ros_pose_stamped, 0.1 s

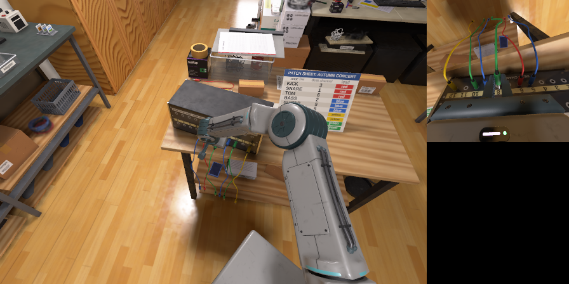R 409 563 838, 38 14 -91, -33 94 1, 13. Base. Head 42 53. Camera -21 199 1613, 45 40 -80, 66 -75 0
pose: {position: {x: 0.4090, y: 0.5633, z: 0.8378}, orientation: {x: -0.165, y: 0.964, z: 0.039, w: 0.203}}
gripper: {position: 0.0126}
base: {forward: 0.0000, left: 0.0000, turn_left: 0.000}
head: {pan: 0.725, tilt: 0.931}

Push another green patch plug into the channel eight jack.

pose: {position: {x: 0.4186, y: 0.5666, z: 0.8190}, orientation: {x: -0.162, y: 0.965, z: 0.041, w: 0.202}}
gripper: {position: 0.0000}
base: {forward: 0.0000, left: 0.0000, turn_left: 0.001}
